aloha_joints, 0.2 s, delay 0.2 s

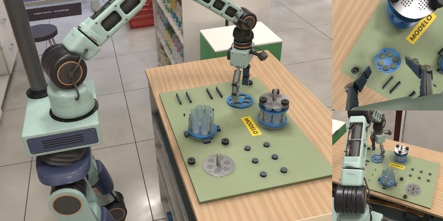R joints -19 53 -12 74 12 54 43, 626 131 61, 0 1 -100, -62 -78 -1, 113. Torso joints 438. Base. Camera 148 -1032 832, 13 82 -56, 98 -20 -7
[-0.334, 0.932, -0.201, 1.288, 0.206, 0.936, 0.759, 0.82, 0.438, 0.000, 0.000, 0.000]

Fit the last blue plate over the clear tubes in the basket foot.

[-0.331, 0.960, -0.196, 1.291, 0.210, 0.905, 0.756, 0.82, 0.438, 0.000, 0.000, 0.000]
